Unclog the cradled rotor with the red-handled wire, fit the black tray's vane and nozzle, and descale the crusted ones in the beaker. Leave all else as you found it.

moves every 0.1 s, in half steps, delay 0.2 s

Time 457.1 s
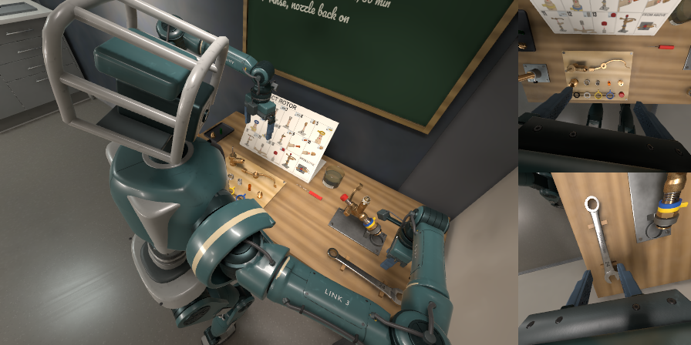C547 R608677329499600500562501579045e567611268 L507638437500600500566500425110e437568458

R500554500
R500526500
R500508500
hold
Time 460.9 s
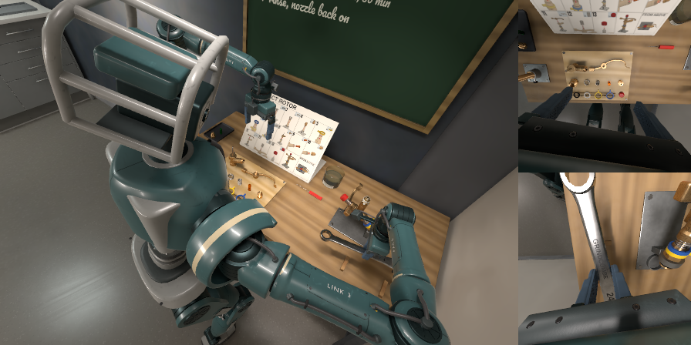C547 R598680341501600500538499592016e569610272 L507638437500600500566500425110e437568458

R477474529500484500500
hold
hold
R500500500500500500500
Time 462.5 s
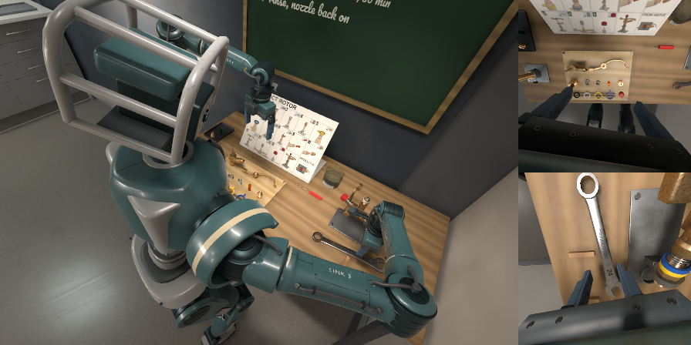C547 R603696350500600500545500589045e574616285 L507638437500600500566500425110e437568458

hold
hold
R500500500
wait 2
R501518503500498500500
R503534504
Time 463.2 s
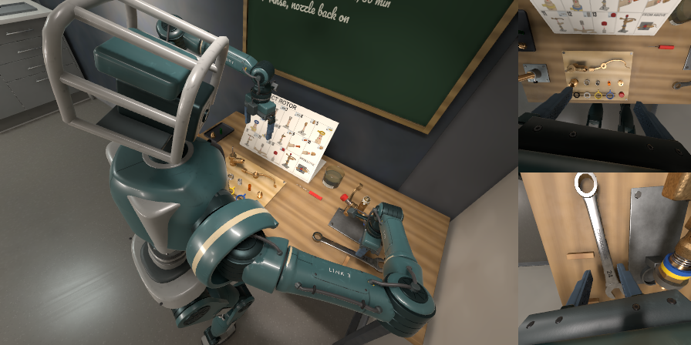C547 R603696350500600500545500589045e574617285 L507638437500600500566500425110e437568458

R503542504500498500500
R502540501e501510512
R500534500e503504513
R500528500e502508510
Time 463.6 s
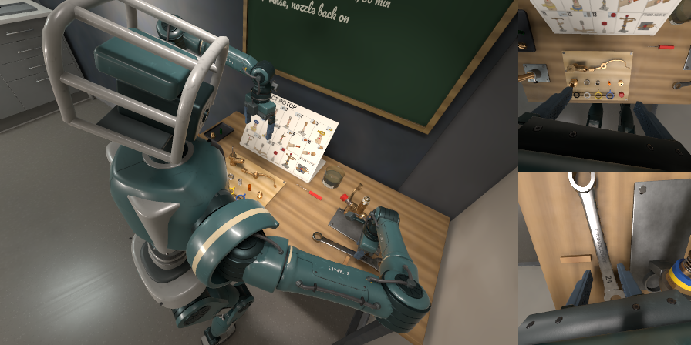C547 R603705350500600500544500590045e574620288 L507638437500600500566500425110e437568458

R499522502
R500518500
hold
hold
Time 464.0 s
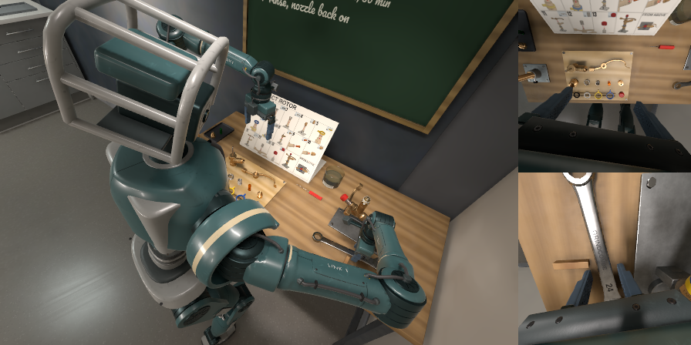C547 R603709350500600500544500590045e574621289 L507638437500600500566500425110e437568458

hold
R500502500
R500504500
R500506500
R500506500
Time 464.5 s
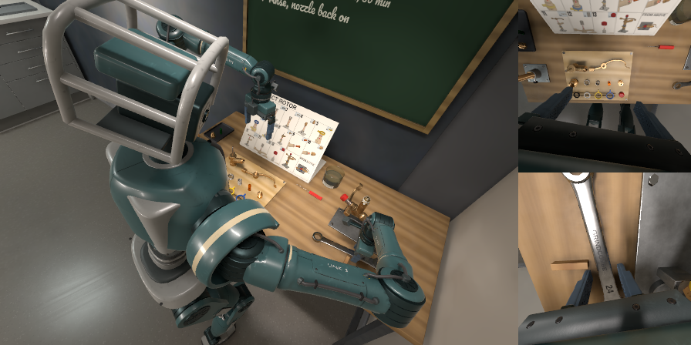C547 R603710350500600500544500590045e574622289 L507638437500600500566500425110e437568458

R500506500
R500506500
R500506500
R500506500
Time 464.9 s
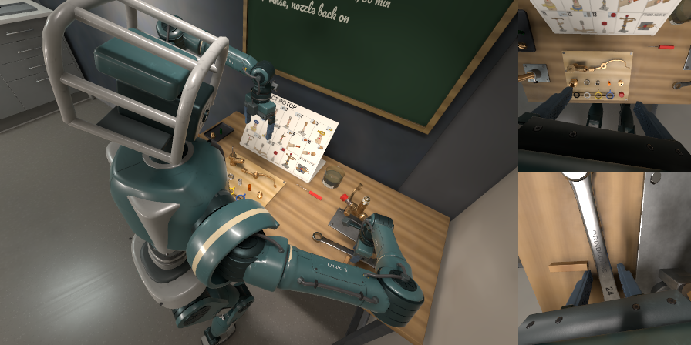C547 R603712350500600500544500590045e574622290 L507638437500600500566500425110e437568458

R500500500
hold
hold
hold
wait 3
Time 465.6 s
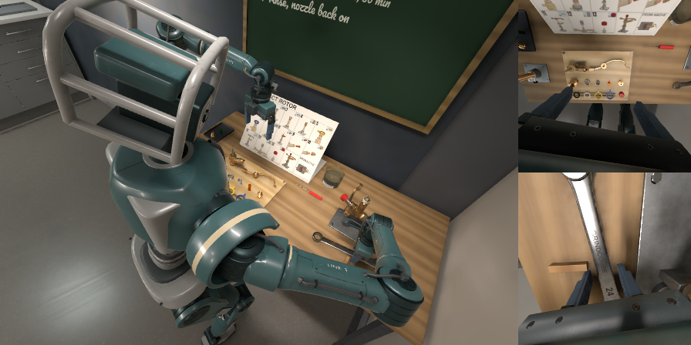C547 R603712350500600500544500590045e574622290 L507638437500600500566500425110e437568458

R500498500500500500460
R500498500500500500460
R500500500500500500460
R500500500500500500467
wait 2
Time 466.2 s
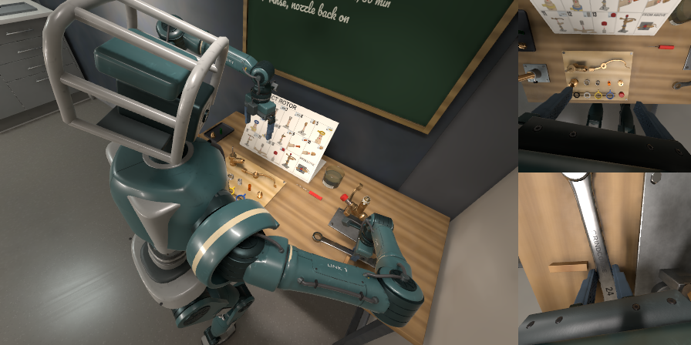C547 R603712350500600500544500590026e574622290 L507638437500600500566500425110e437568458

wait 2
R500482500
R500462500
R502446501
R498438499500498500500
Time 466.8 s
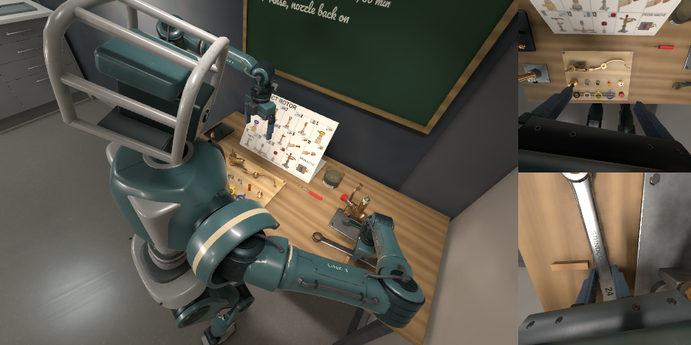C547 R603709350500600500544500590026e574622290 L507638437500600500566500425110e437568458

R496418503500490500500
R495398506500482500500
R488388510500474500500
R479386514500466500500
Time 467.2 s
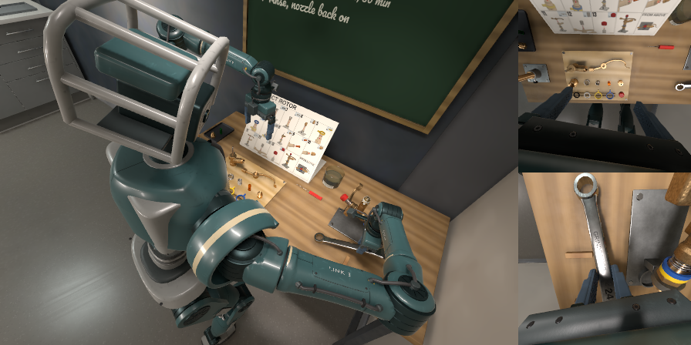C547 R603691351500600500538500593026e574614285 L507638437500600500566500425110e437568458

R466390523500464500500e499456502
R453398535500464500500
R435420548499462502500
R419444558499464502500
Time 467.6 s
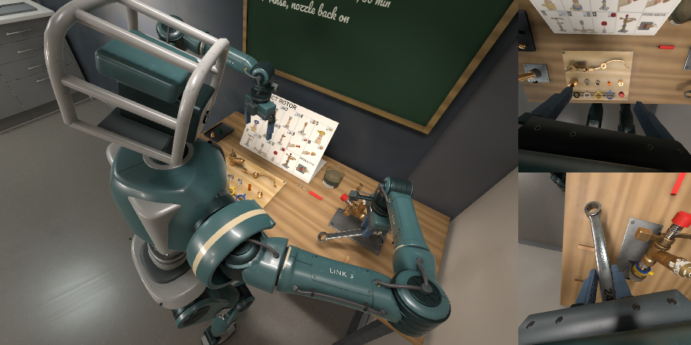C547 R597670355500600500516500599026e573608283 L507639437500600500566500425110e437569457

R413470561500468500500
R416490560500472500500
R440514544500482500500
R465528525
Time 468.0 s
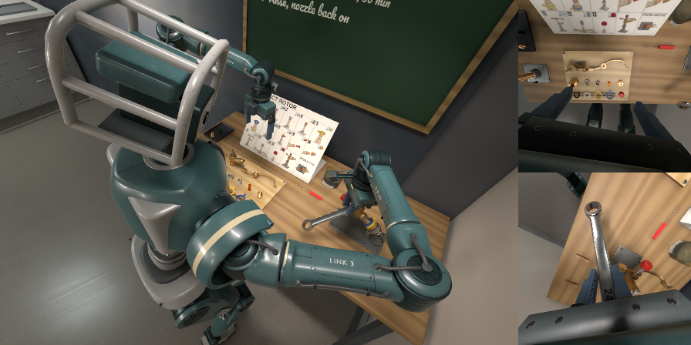C547 R580659367500600500490500599026e575603291 L507638437500600500566500425110e437569457

R486520511
R496506504
hold
R501498498500498500500
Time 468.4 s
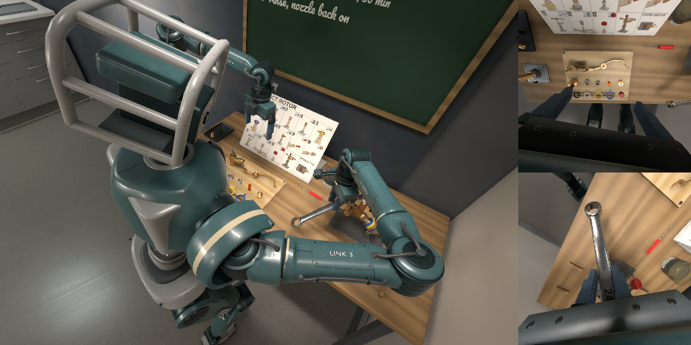C547 R573664372500600500484500599026e576604297 L507638437500600500566500425110e437569457

hold
hold
hold
R508502488500504500500
R520506474500506500500
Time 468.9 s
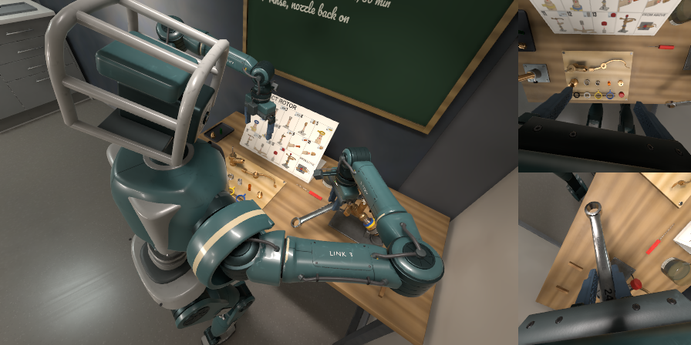C547 R573664372500600500483500599026e576604297 L507638437500600500566500425110e437569457

R529508461499514502500
R533510452499526502500
R536510451500534500500
R536510451500536500500e490498457
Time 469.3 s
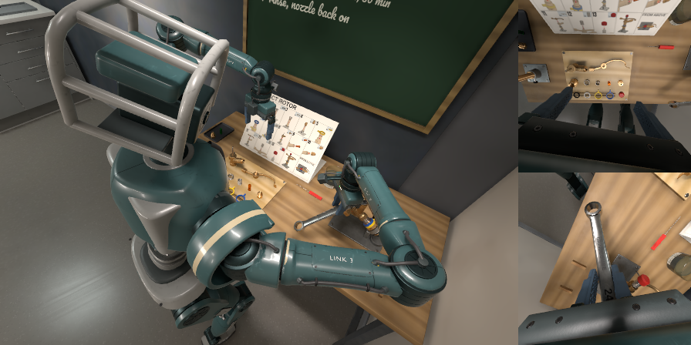C547 R577665367500600500489500599026e575605292 L507638437500600500566500425110e437569457

R536510451500538500500
R536510451500538500500
R534512450500536500500
R536512451500536500500
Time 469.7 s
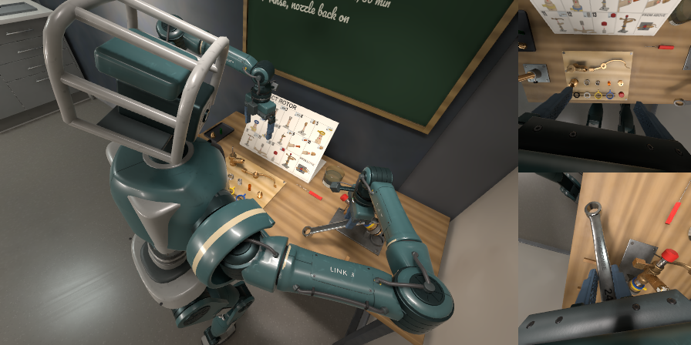C547 R585667356500600500516500599026e573606282 L507638437500600500566500425110e437568458

R536512451500538500500
R534510450500538500500
R536508451500532500500
R534508455500526500500
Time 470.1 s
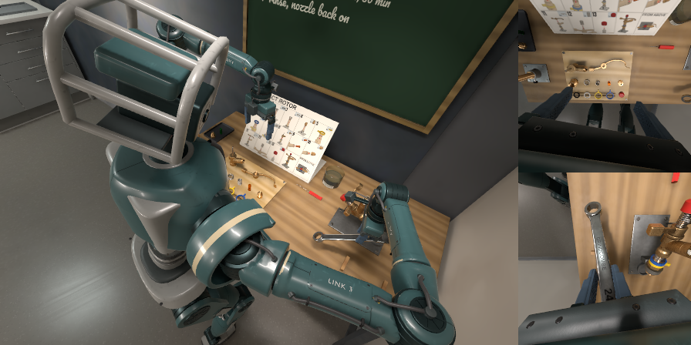C547 R594671344500600500547500589026e569608272 L507638437500600500566500425110e437568458

R528508463498516499500
R518506473498506499500
R509502487500502500500
hold
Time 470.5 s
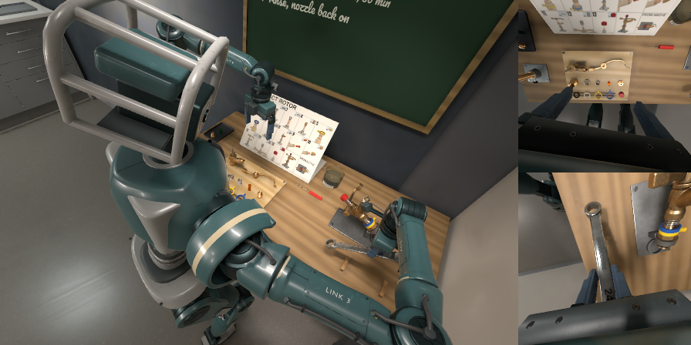C547 R600673335500600500560500580026e567609268 L507638437500600500566500425110e437568458

hold
hold
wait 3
R500510500
R503524499
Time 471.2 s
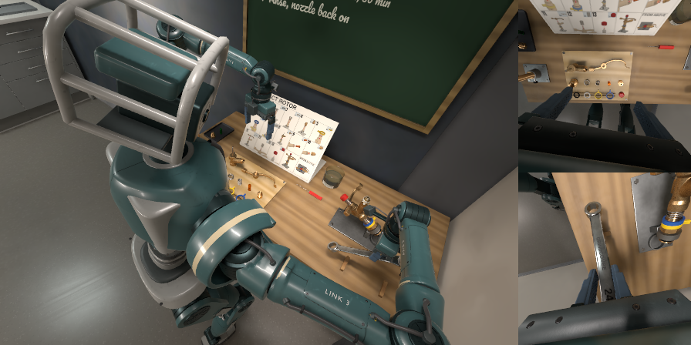C547 R601673334500600500561500579026e567609267 L507638437500600500566500425110e437568458

R504534497500498500500
R504536497
R506534496
R507530495
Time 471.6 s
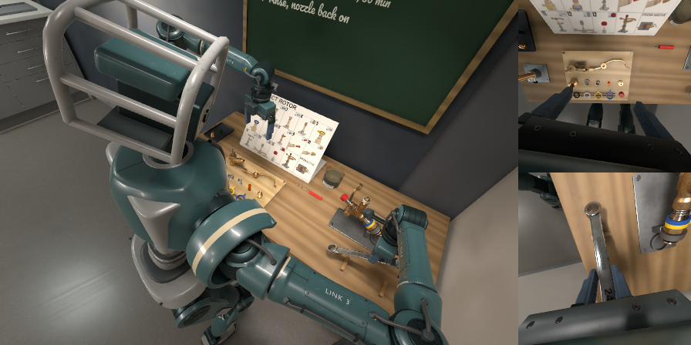C547 R601678334500600500560500580026e567610268 L507638437500600500566500425110e437568458

R511528492502500501500
R515528488
R518532487
R515536488
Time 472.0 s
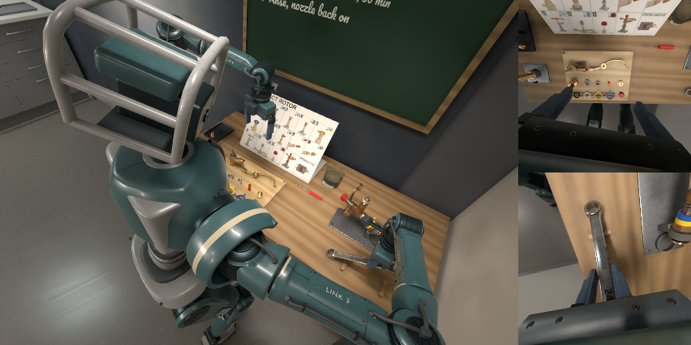C547 R603686332500600500560500580026e567612269 L507638437500600500566500425110e437568458

R514536489e504502506
R514536489
R513534491
R509534491
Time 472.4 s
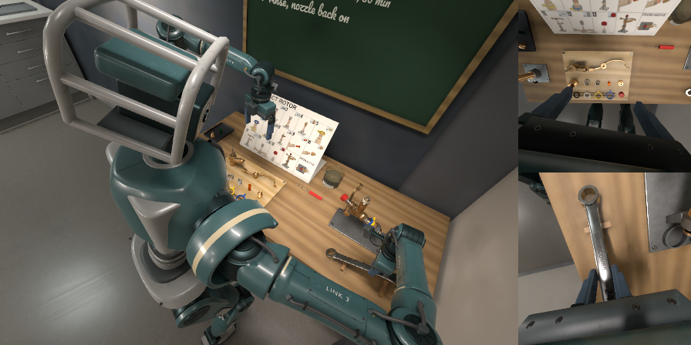C547 R607694329499600501560500580026e568614270 L507638437500600500566500425110e437568458

R507532495
R506530496
R504526497
R504520497
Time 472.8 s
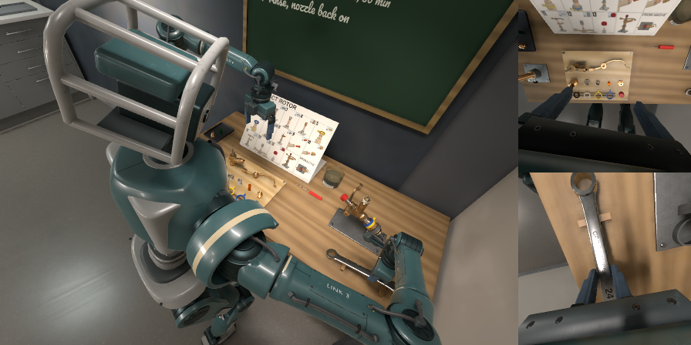C547 R609702328500600501560500580026e569617272 L507638437500600500566500425110e437568458

R504516497
R501512498
R500510500
R500508500
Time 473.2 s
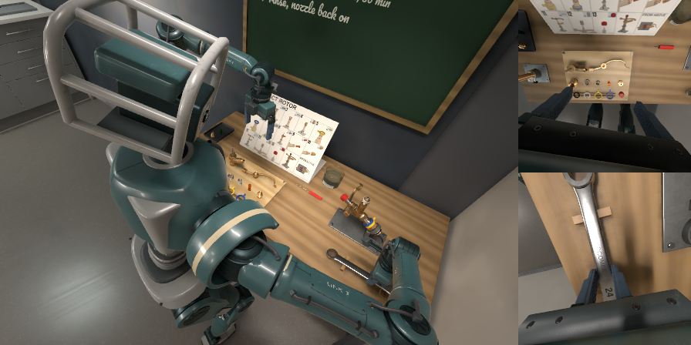C547 R610706327500600501560500580026e569618273 L507638437500600500566500425110e437568458

R501504498
R501502498
hold
R500500500
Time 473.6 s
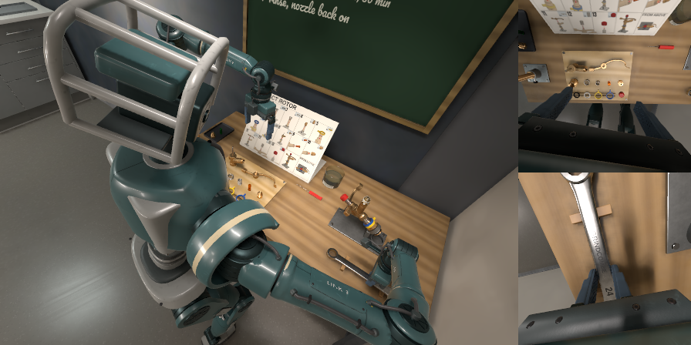C547 R610708327500600501560500580026e570619274 L507638437500600500566500425110e437568458

hold
hold
hold
R500502500500500500510
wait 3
R496502503
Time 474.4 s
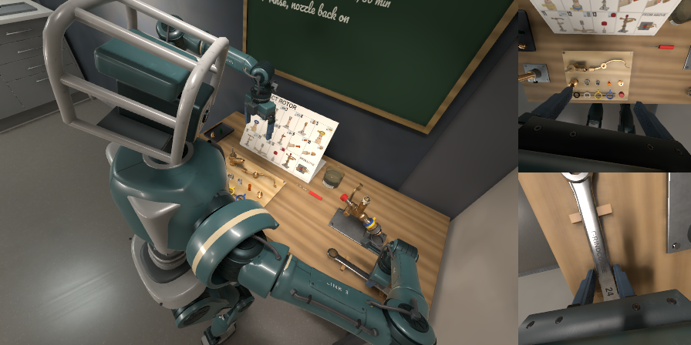C547 R610709327500600501560500580036e570619274 L507638437500600500566500425110e437568458

R490504506
R486506511498500499500
R485508512
R488506510
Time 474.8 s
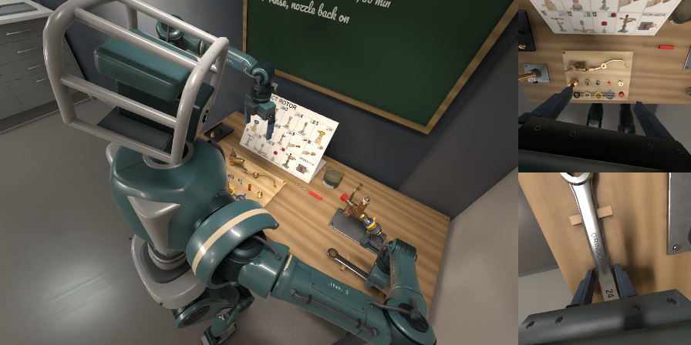C547 R609709328500600500560500580036e570619274 L507638437500600500566500425110e437568458

R494504504
hold
hold
R500500500500500500464
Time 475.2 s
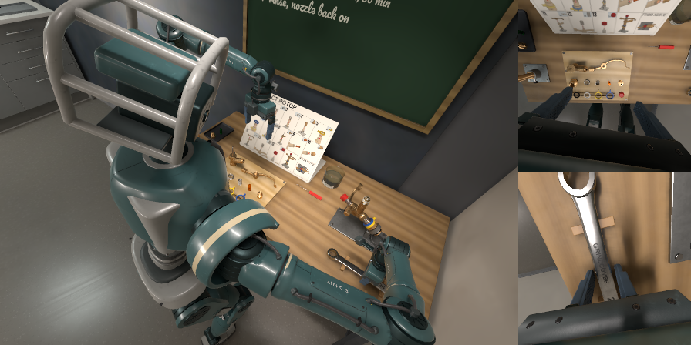C547 R607710329500600500560500580036e570619275 L507638437500600500566500425110e437568458

hold
hold
hold
hold
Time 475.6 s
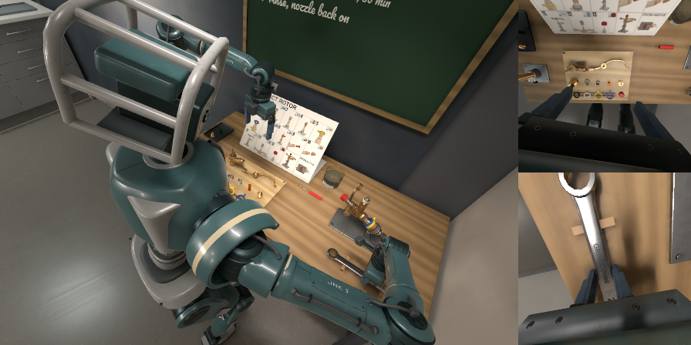C547 R607710329500600500560500580025e570619275 L507638437500600500566500425110e437568458

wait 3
R500482500
R500462500
R498440504
R492428512500496500500
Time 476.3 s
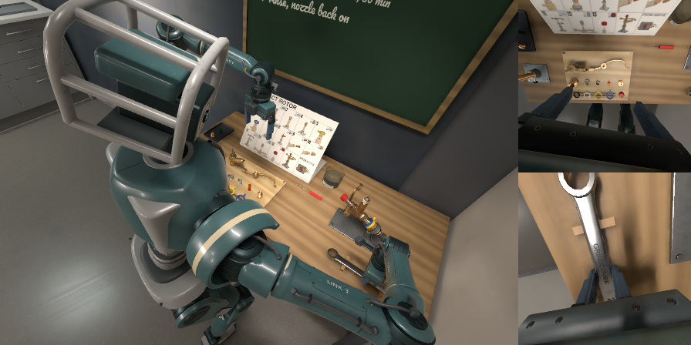C547 R607708329500600500560500580025e569618273 L507638437500600500566500425110e437568458

R479416528500484500500
R463410542500474500500e504468502
R453410553500466500500
R445416560499462502500
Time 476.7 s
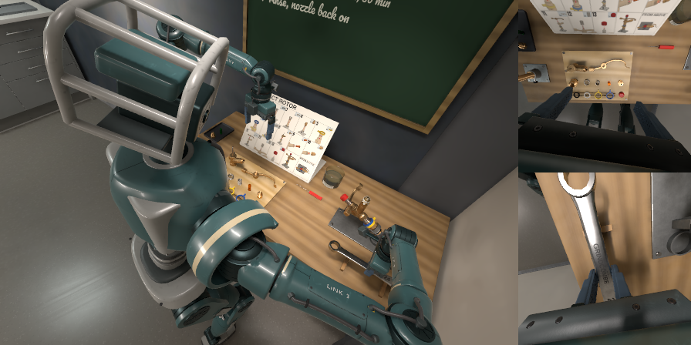C547 R603692334500600500554500584025e569613271 L507638437500600500566500425110e437568458

R443422563499460502500
R442424565500460500500
R439428568500460500500
R438434569500460500500
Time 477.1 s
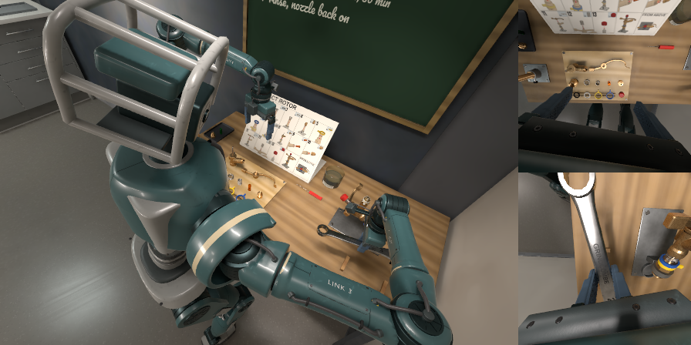C547 R592674347500600500528500596025e571608277 L507638437500600500566500425110e437568458

R437442571500460500500
R437454571500464500500e513472567
R443480563500472500500
R454506551500482500500
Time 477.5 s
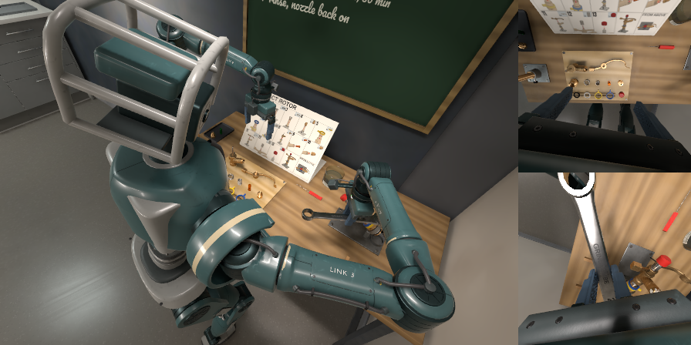C547 R580662360500600500501500600025e574604285 L507638437500600500566500425110e437568458

R470530532502490501500
R487540516502494501500
R496528504
hold
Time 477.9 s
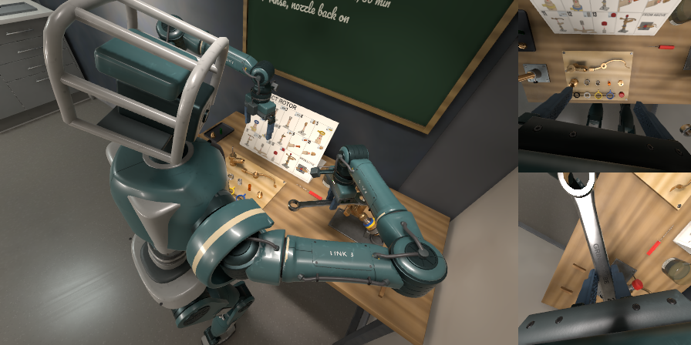C547 R570662371500600499486501599025e576603297 L507638437500600500566500425110e437568458

hold
hold
hold
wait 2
R504508502
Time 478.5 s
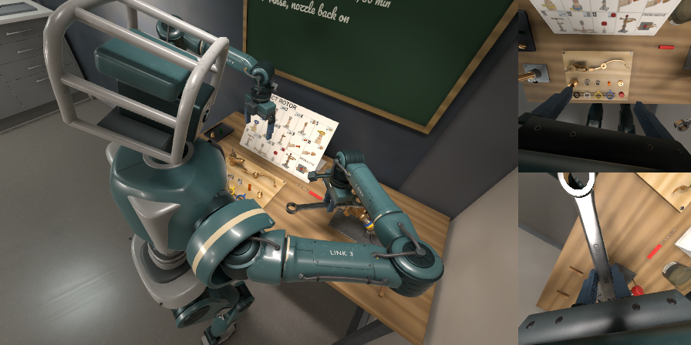C547 R569666372500600500484500599025e576604297 L507638437500600500566500425110e437568458

R504518504
R504522504
R506518505
R506512505
R505510503
